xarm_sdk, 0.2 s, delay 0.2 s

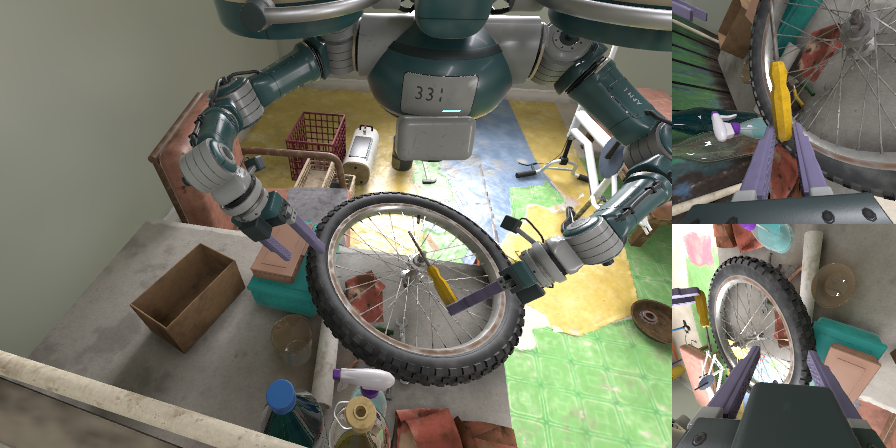R 362 -202 250, -18 42 -89, 4 -90 -44, 63. L 376 84 175, 22 -70 -68, -64 42 -65, 22. Camera 740 -37 718, -69 -18 -70, -22 98 -4
right.set_servo_cartesian([362.0, -201.9, 250.1, -153.9, 8.6, 6.6])
right.set_gripper_position(667)
left.set_servo_cartesian([376.5, 84.1, 175.1, -136.4, -20.7, -142.2])
left.set_gripper_position(237)

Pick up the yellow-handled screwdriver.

right.set_servo_cartesian([341.4, -153.2, 246.0, -136.1, 12.0, 13.0])
right.set_gripper_position(582)
left.set_servo_cartesian([355.4, 56.6, 193.1, -126.7, -18.7, -160.9])
left.set_gripper_position(1)
